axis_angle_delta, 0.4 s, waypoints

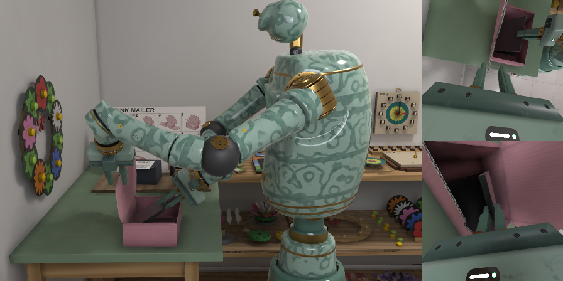R 465 67 85, 83 1 -56, 56 -1 83, 10. L 565 229 218, -1 -50 -87, -100 1 1, 26. Base. Camera 315 1429 600, 0 -97 -22, -100 0 -1

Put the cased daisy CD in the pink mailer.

right position: 0.0 0.0 -0.5; rotation: 0.01 1.00 0.01 11.2; gripper: 3.8
left position: 0.0 0.0 0.0
base: 0.0 0.0 0.0
